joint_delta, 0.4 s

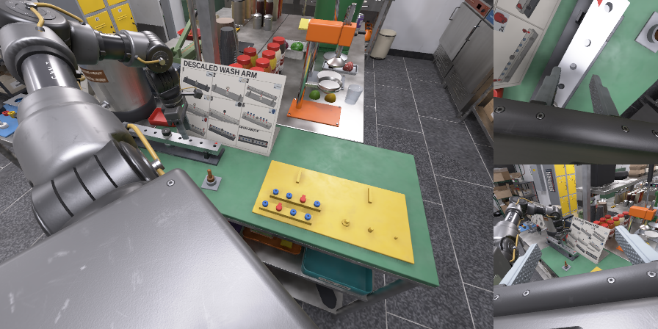R joints 111 38 -55 143 -40 -11 -47, 325 11 581, 20 97 -10, 97 -19 15, 110. L joints 10 101 -34 94 -60 14 -127, 328 671 113, 10 -8 -99, -64 -77 0, 43. Torso joints 818. Base. Head 50 49. Camera 100 59 631, 42 50 -75, 76 -64 0

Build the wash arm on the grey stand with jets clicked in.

R500500500499500500499500 L527429578609482443603500 B500500500
